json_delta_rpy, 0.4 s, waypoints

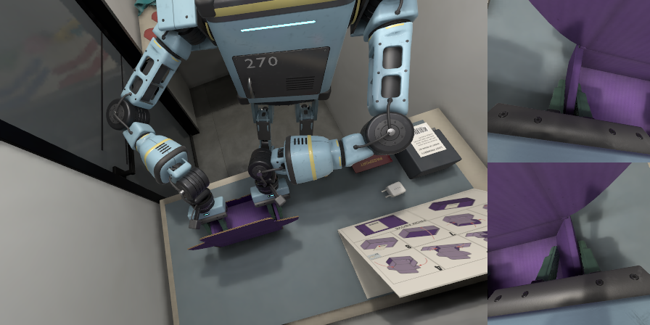R 542 -200 49, 55 19 -82, 32 -95 -2, 35. L 472 -16 33, 51 16 -84, 31 -95 1, 14. Base. Camera 601 33 798, -37 -20 -91, -7 98 -19

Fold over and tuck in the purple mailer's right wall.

{"right": {"position": {"x": 3.9, "y": -6.4, "z": -6.6}, "rotation": {"roll": -0.2, "pitch": 0.4, "yaw": 0.0}, "grip": 0.22}, "left": {"position": {"x": 5.8, "y": 2.9, "z": -13.3}, "rotation": {"roll": 1.1, "pitch": -1.5, "yaw": 0.5}, "grip": 0.12}, "base": {"forward": 0.0, "left": -0.1, "turn_left": 0.0}}
